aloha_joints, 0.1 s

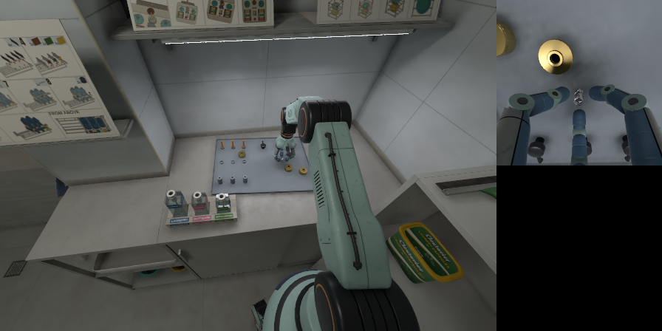R joints 21 59 65 2 52 -61, 591 -227 854, -1 0 -100, 77 63 -1, 30, tips 0 -23 146, 20 12 147, -20 12 147. Torso joints 312. Base. Camera 42 181 1561, 61 -24 -76, -37 -93 0
[0.359, 1.034, 1.130, 0.038, 0.910, -1.067, 0.21, 0.000, -0.023, 0.146, 0.020, 0.012, 0.147, -0.020, 0.012, 0.147, 0.312, 0.000, 0.000, 0.000]

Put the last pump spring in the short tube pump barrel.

[0.359, 1.038, 1.137, 0.039, 0.892, -1.060, 0.21, 0.000, -0.023, 0.146, 0.020, 0.012, 0.147, -0.019, 0.012, 0.147, 0.312, 0.000, 0.000, 0.000]
